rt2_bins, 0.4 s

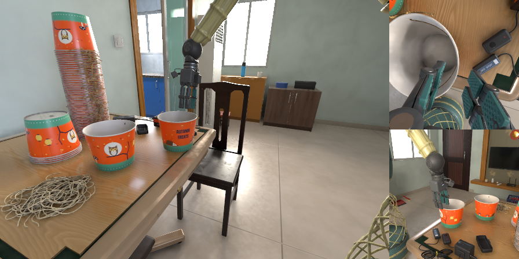R 610 -733 927, 14 13 -98, -73 -66 -19, 40. Camera 876 3 1101, -36 -87 -35, -93 37 1

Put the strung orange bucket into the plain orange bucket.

0 130 129 110 128 128 128 163
